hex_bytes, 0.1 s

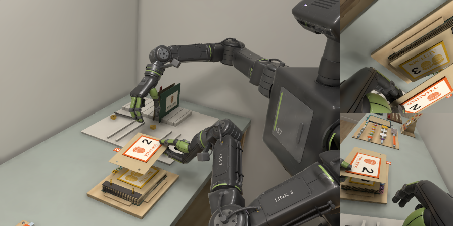R -41 539 1114, 20 96 -21, -74 0 -67, 60, tips 15 9 124, 24 84 125, 6 84 125, -10 40 66, -21 39 59. L 17 559 956, -88 -1 47, -8 -98 -16, 0, tips 14 -39 125, 24 -53 126, 6 -54 125, -10 -43 57, -22 -42 51. Base. Camera 1528, 3 42 90, 100 -7 0

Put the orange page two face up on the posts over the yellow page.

7FE86388282170C6E161280080080080080080080080080080080080080080080083F7D38007FF80E804FE6800800800800800800800800800800800800800800800800800800
